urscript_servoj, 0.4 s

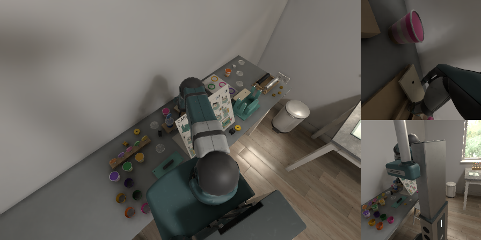R joints 19 91 68 -28 -49, 670 -230 874, 17 -54 -83, 95 30 0, 34, tips 15 12 124, 14 78 125, 6 44 67. Torso joints 935. Base. Head -28 58. Camera 1 141 1873, 47 -25 -85, -47 -88 0
servoj([0.3370, 1.5930, 1.1875, -0.4876, -0.8509])
rq_move(166)
set_thumb([0.015, 0.012, 0.124])
set_index([0.014, 0.078, 0.125])
set_middle([0.006, 0.044, 0.067])
set_torso([0.935])
set_base([0.000, 0.000, 0.0000])
set_head([-0.4885, 1.0132])

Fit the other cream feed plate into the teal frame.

servoj([0.3365, 1.4695, 1.3190, -0.4958, -0.8506])
rq_move(206)
set_thumb([0.015, 0.029, 0.122])
set_index([0.016, 0.061, 0.122])
set_middle([0.006, 0.044, 0.064])
set_base([0.000, 0.000, -0.0001])
